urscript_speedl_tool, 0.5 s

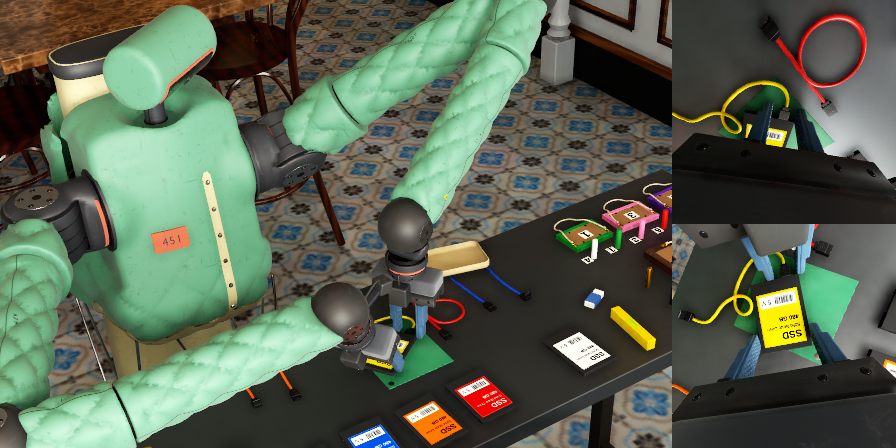R -13 1099 1269, 23 85 47, 90 0 -44, 69. L 45 1102 1348, 0 100 0, 90 0 -43, 32. Camera 1118, -4 55 84, 100 7 0

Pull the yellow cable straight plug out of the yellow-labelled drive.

speedl(in_tool([0.000, 0.000, 0.000, 0.00, 0.00, 0.00]), a=5) # right
rq_move(118) # right
speedl(in_tool([0.000, 0.000, 0.000, 0.00, 0.00, 0.00]), a=5) # left
rq_move(255) # left
